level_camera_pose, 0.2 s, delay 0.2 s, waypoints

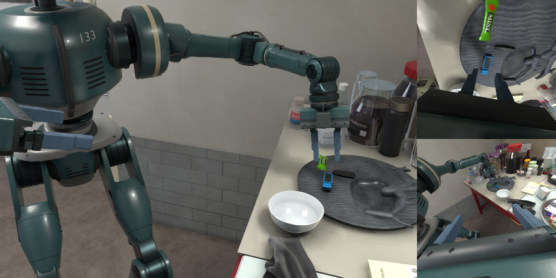R -219 283 552, 74 39 55, 61 -4 -79, 110. L 289 504 835, 10 95 -31, 93 -20 -31, 38. Camera 1376, 0 48 88, 100 0 0
R445571388574539555561496421110 L572626459510595469593480469038

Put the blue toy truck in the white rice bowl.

L572630457510595469593480469038
